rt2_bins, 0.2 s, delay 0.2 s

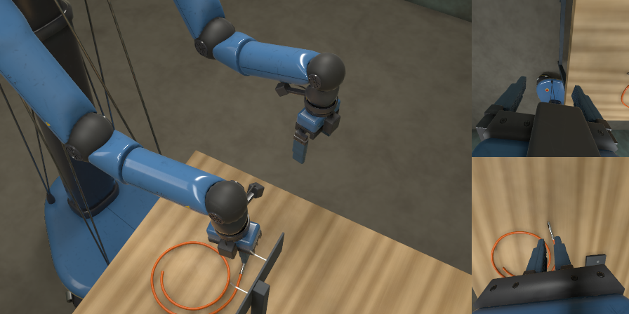R 623 -106 74, 5 13 -99, 95 31 8, 19. L 590 191 132, 0 0 -100, 0 -100 0, 94. Base. Camera 972 -555 1157, -38 47 -80, 76 64 1

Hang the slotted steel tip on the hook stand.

0 130 129 111 122 131 133 201 128 128 128 128 128 128 0 128 128 128
